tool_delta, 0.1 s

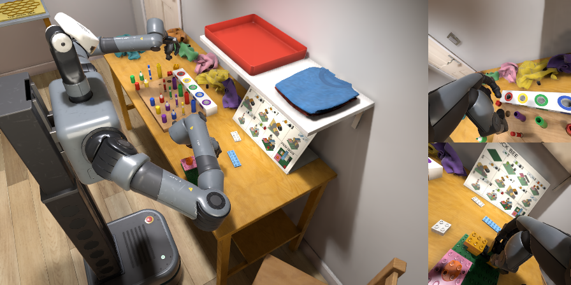R -23 941 822, -1 100 0, 93 1 38, 26, tips 17 25 123, 25 68 125, 6 68 125, -14 43 56. L -204 811 1369, -1 100 0, -32 -1 -95, 13, tips 17 -26 107, 26 -67 109, 6 -44 75, -13 -40 67. Base. Camera 1045, 0 72 69, 100 -1 0

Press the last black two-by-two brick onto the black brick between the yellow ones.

R500500500500500500485t502519495i499490498m500491497r500500500 L500500500500500500499t500500500i500500500m500500500r500500499 B500500500
